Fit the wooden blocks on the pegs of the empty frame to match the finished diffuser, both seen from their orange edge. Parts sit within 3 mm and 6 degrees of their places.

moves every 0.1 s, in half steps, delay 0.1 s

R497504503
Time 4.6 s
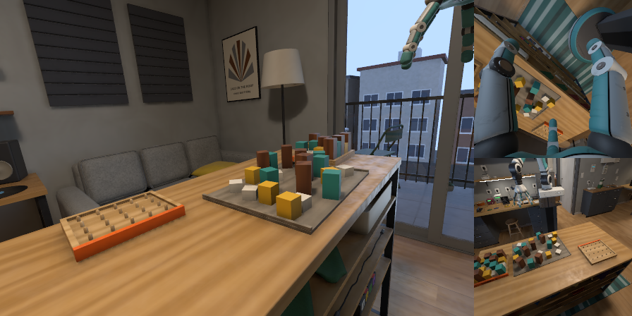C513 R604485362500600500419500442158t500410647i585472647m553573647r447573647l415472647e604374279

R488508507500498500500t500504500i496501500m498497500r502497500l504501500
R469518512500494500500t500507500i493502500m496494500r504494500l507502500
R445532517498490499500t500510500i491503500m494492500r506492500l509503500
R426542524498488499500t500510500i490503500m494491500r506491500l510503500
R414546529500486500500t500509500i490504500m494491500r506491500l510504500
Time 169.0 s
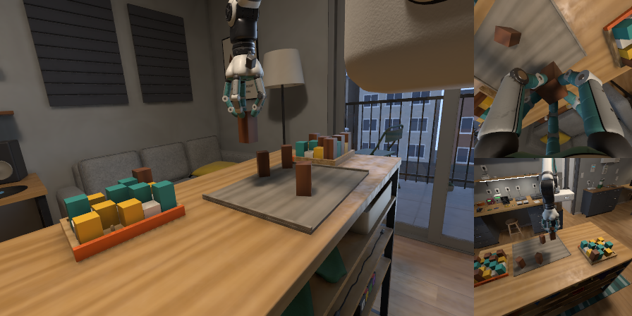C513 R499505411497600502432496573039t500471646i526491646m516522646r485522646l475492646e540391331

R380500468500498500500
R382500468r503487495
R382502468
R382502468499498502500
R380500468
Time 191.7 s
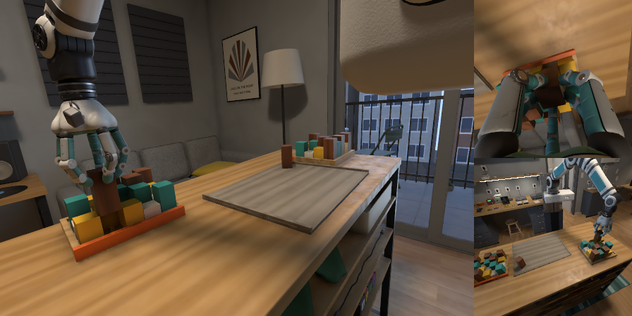C513 R427531358502600500411501546038t500473645i525492645m516521645r484521645l473491646e500412316

R502530499
R502532501
R502532501
R502526501i489496496m491497497
R502520501
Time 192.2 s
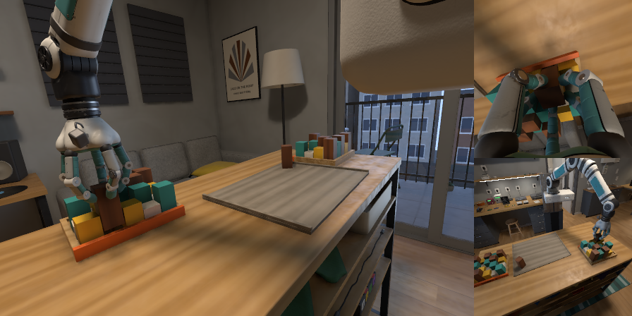C513 R427539358502600500411501546038t500473645i525492645m516521645r484521645l473491646e498417317

R502518501
R502516499
R504510499
hold
hold
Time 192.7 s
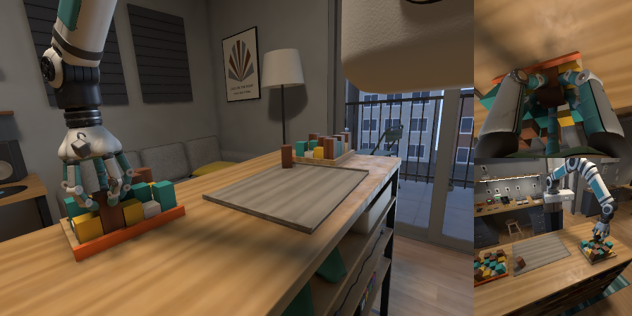C513 R427542358502600501411501546038t500473645i526491645m516521645r484521645l472491646e497419318

Rt500507497i493499497m494497498r505492496l511504495
R502502499t500502499i497499499m498499499r502497499l504501498
Rt500499500i501500500m500501500r500501500l499500500
R504500499m500501500
Rt500499500i501499500m500501500r499501500
R502494499t500499500i501499500m500501500l499500500
R502472499t500497500i503498500m502503500r498502500l498499500
R508450502t500493500i507497500m505508500r495506500l493498500
R532448526t500492501i508497501m505508501r495507501l493498500
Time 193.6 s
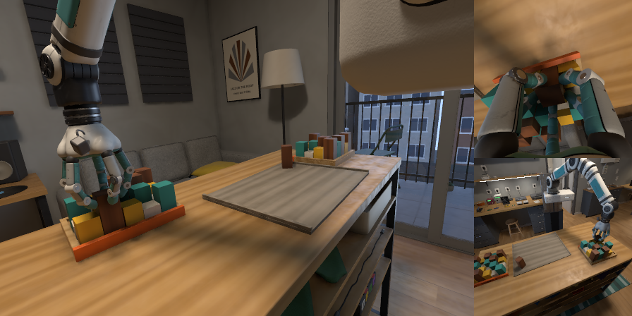C513 R427538358502600501411501546044t500469646i528490645m518523645r482524646l469490646e499415317

R560460553i507498501r496506501
R581478573499498502500t500496501
R589494582501498502500t500498500r499502500
R594500585
R595500583501500502500i501500500m500501501
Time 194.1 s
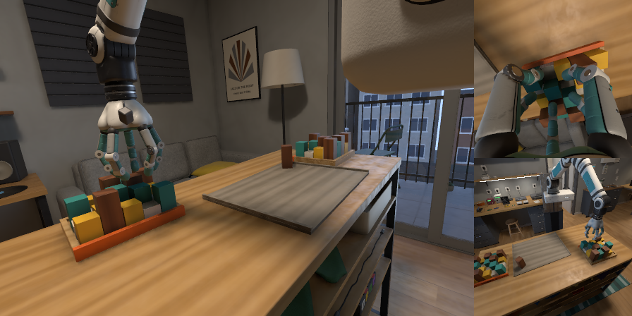C513 R445531375500600501411500545060t500461647i536488646m522530646r478531646l463488646e510407325

R595500583503498503500
R594502585
R592500585504500501500
R592500585504500501500
R595500583504498501500
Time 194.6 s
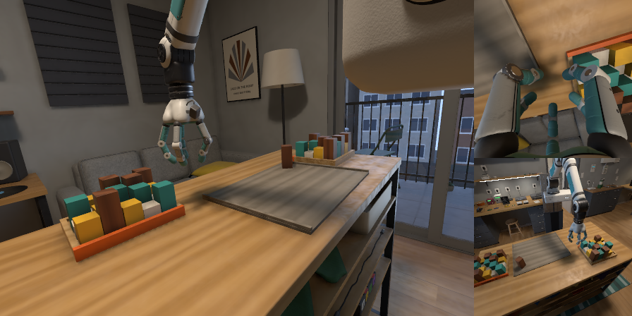C513 R470530399498600503410497544061t500461646i537488646m523531647r477531646l463488646e523405336

R595502583504498501500
R592502585504500501500
R592502585504500501500
R595500583504500501500
R595500583506500500500
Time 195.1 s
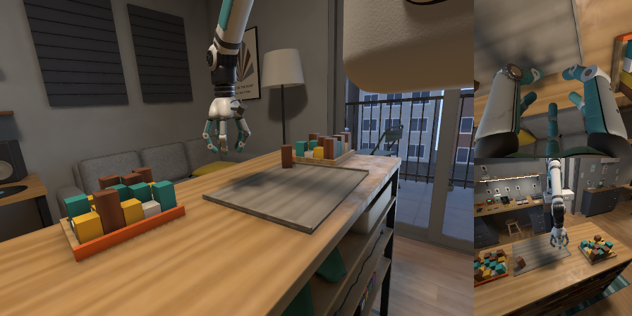C513 R495531422496600506410494543061t500461646i537488646m523531647r477531646l463488646e535409346

R593502583
R593504583504498499500
R592506585504498499500
R593506583504498499500
R591506582504500499500
